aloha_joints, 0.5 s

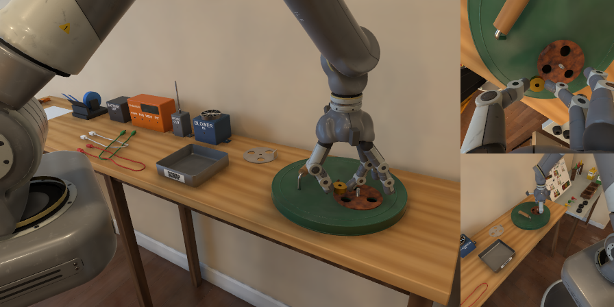R joints 7 41 9 96 -22 51 18, 642 -5 964, 0 0 -100, 90 -44 0, 25, tips 0 -25 175, 30 95 176, 0 23 177, -30 96 176. Torso joints 850. Camera 146 -482 1379, 39 81 -44, 88 -47 -8
[0.122, 0.724, 0.152, 1.671, -0.379, 0.883, 0.321, 0.17, 0.000, -0.025, 0.175, 0.030, 0.095, 0.176, 0.000, 0.023, 0.177, -0.030, 0.096, 0.176, 0.850]

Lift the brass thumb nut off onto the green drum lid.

[0.011, 0.686, 0.001, 1.766, -0.207, 0.801, 0.865, 0.07, 0.000, -0.014, 0.172, 0.030, 0.095, 0.175, 0.000, 0.005, 0.171, -0.030, 0.096, 0.176, 0.850]
